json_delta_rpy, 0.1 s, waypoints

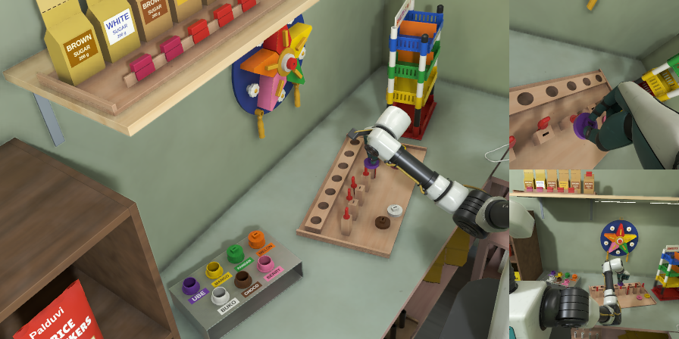R 532 -482 154, 0 0 -100, 68 -73 0, 2, tips 15 35 124, 16 58 125, 7 45 63, -10 42 57, -22 41 51. Base. Camera 35 747 1250, 46 -61 -65, -84 -53 -10

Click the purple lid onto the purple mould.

{"arm": {"position": {"x": 76.9, "y": 63.1, "z": 14.9}, "rotation": {"roll": -0.3, "pitch": 0.2, "yaw": -3.6}, "grip": 0.00, "thumb": {"thumb_x": 0.6, "thumb_y": 12.2, "thumb_z": -4.0}, "index": {"index_x": 2.0, "index_y": -11.9, "index_z": -4.3}, "middle": {"middle_x": 0.0, "middle_y": 0.0, "middle_z": -0.2}, "ring": {"ring_x": 0.7, "ring_y": -0.6, "ring_z": 0.5}, "little": {"little_x": 0.4, "little_y": 0.0, "little_z": -0.2}}, "base": {"forward": 0.0, "left": 0.4, "turn_left": 0.0}}
